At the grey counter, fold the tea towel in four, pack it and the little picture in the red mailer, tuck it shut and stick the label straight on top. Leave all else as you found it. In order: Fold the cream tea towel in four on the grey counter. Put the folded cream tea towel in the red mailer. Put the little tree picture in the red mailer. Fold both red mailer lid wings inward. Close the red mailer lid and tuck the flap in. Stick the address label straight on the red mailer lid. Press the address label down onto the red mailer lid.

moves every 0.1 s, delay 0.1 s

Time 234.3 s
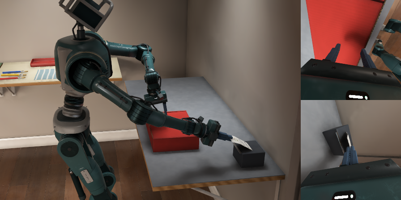C522 R589707662593534513534406505000e485654613 L510710729516599502402516488054e487645801

R466471507e488480478 L520485544500500504460
R462483519e491491487 L520485545500500505464
R463493530e498500498 L519486545500500505500
R465499535e504506506 L520486545500500504500
R466501537e507509511 L518487541499500504500
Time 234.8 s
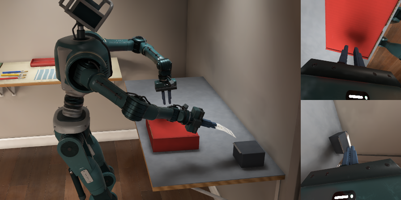C522 R569699674593534513534406505000e482650608 L522702753507600501401507488009e479639817

R466501538e509510514 L511491525
R466500538
R466501537500501500500
R466501536
R465501537
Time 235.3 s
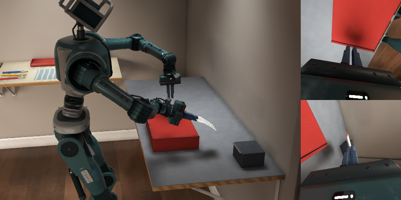C522 R552699693593534512534406505000e487655615 L525699760505600500401505488007e477638820

R466501537e511516530
R467501537e511516533
R466501537e509518536
R466501537e506519539
R466501537501500500500e503519541
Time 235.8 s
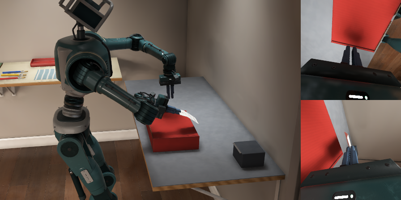C522 R531700716593534512534406505000e493667637 L525699760505600500401505488007e478638820

R466501537e500519543
R468501534e498517542
R481500520
R494500506
hold
